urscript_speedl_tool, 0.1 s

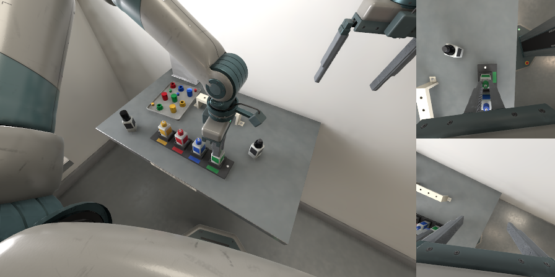R 364 268 379, 0 100 0, 97 0 -25, 128. L 31 450 279, 0 100 0, -41 0 -91, 19. Base. Camera 536, 0 81 58, 100 0 0

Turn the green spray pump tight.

speedl(in_tool([0.000, 0.000, 0.000, 0.00, 0.00, 0.00]), a=5) # right
rq_move(0) # right
speedl(in_tool([0.002, 0.002, -0.003, -0.01, 0.01, 2.01]), a=5) # left
rq_move(255) # left
set_base([0.000, 0.000, 0.00])
